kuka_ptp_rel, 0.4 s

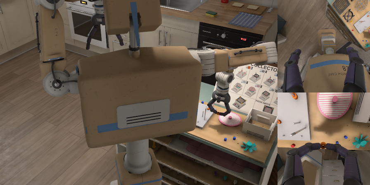R joints 72 87 -108 116 -57 -15 -109, 201 -483 119, 0 1 -100, -73 -68 -1, 10, tips 0 -15 130, 0 12 130. L joints 158 2 -109 93 -70 67 -88, 275 72 558, 0 0 -100, 0 -100 0, 126, tips 0 75 146, 0 -74 147. Torso joints 702. Base. Camera -966 200 1148, 81 -18 -56, -23 -97 -2

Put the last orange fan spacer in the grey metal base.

R: PTP_REL {A1 3.56, A2 -13.12, A3 6.10, A4 -8.76, A5 -8.91, A6 4.21, A7 -21.48}
R: GRIP(0.0)
L: PTP_REL {A1 0.02, A2 0.05, A3 0.25, A4 0.16, A5 -0.03, A6 -0.07, A7 0.25}
